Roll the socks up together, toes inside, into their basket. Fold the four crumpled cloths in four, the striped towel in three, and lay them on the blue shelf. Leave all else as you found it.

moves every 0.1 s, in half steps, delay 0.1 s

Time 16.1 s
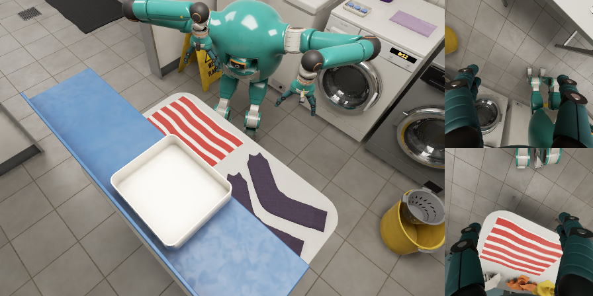C556 R482704496499600500597501475126t500425646i512574647m488574647e415659523 L580713443500600500403500525126t500575645i512426647m488426647e644667480

hold
R500496500 L500496500
R500486500e498506486 L500484500e501502494
R500472502e500504480 L500470502e501496492
R500460500e502492482 L500460500e499488492
R500450502498500500500e504484483 L500450500498500500500e497482492
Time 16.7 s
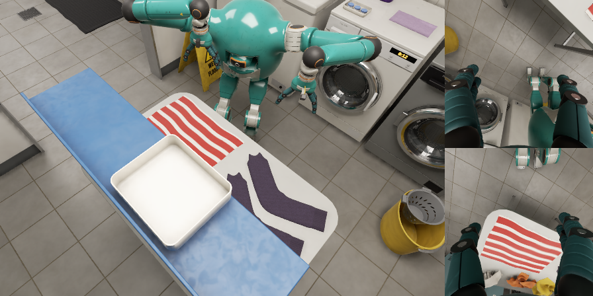C556 R482699496499600500597501475126t500425646i512574647m488574647e415659521 L581708443500600500403500525126t500575645i512426647m488426647e644667479

R500446502e505476489 L500446500e497474494
R500452502e505470493 L500452502e498468498
R500456500e506468497 L500454502e498466498
R500460500e504466500 L500458500e498464500
R500456500e504464502 L500456500e498462502
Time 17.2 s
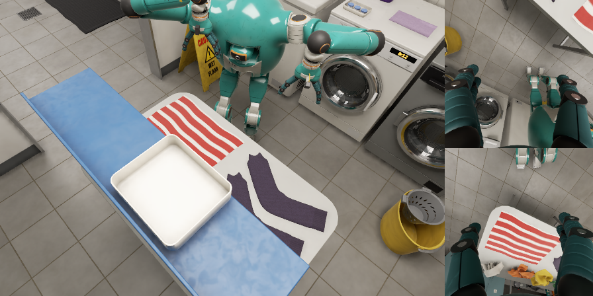C556 R482686496499600499597501475126t500425646i512574647m488574647e416652519 L581694444500600499403500525126t500575645i512426647m488426647e643659477

R500454500e504462504 L500454500498500500500e498460504
R500454502498500500500e505460506 L500454502e496460504
R500456502e505460508 L500454502e496460504
R500456500e507460509 L500456500e494460505
R500460500e507464509 L500460500e496462504
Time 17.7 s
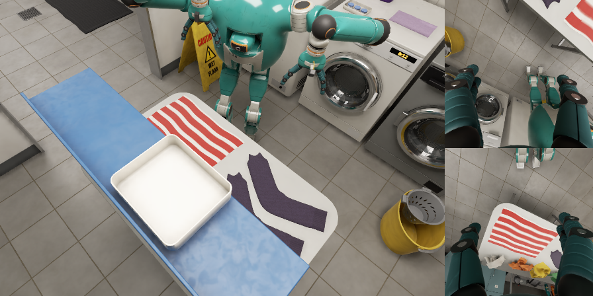C556 R483673497499600498597501475126t500425646i512574647m488574647e418642520 L581681444500600498403500525126t500575645i512426647m488426647e643649478

R500464500e507470509 L498466500e492470505
R500470498502500500500e507476509 L500472498502500500500e492476505
R500484496e507482511 L500488496e493480507
R499500494502500500500e505498506 L500502496502500500500e494496503
Re502510496 L500510498
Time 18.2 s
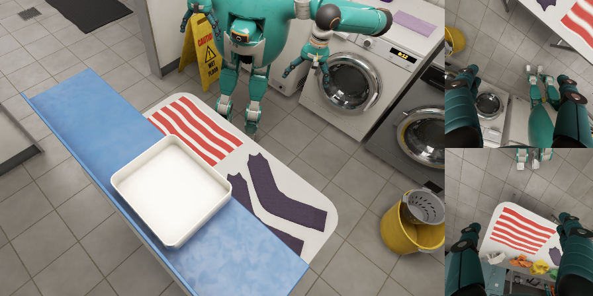C556 R483665496499600499597501475126t500425646i512574647m488574647e419634523 L580674443500600499403500525126t500575645i512426647m488426647e641640480

R500506498502500500500
hold
R500492502
L500498502500500500500
B500501500
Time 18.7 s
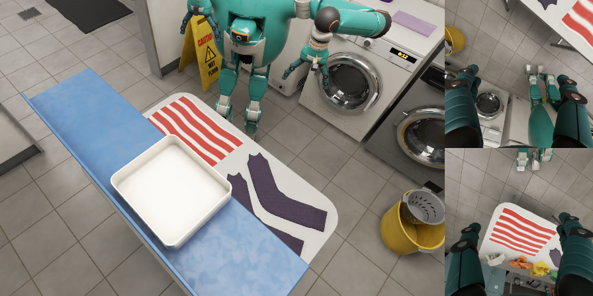C556 R482666496499600500597501475126t500425646i512574647m488574647e420636522 L581675443500600500403500525126t500575645i512426647m488426647e640642479

B501503499
L500498500 B502505497
B504508496
B505510495
B505512494
